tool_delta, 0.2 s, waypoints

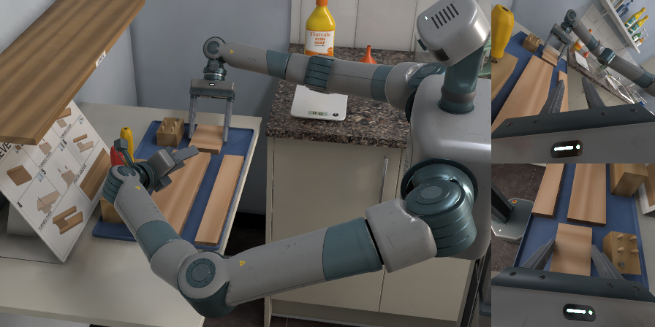R -114 1113 1772, -11 78 -62, -99 0 17, 90. L -148 967 1444, 46 28 84, 66 -74 -12, 45. Base. Camera 1136, 0 56 83, 100 0 0

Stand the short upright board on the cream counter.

R523499483497501498490 L500500500 B500500500
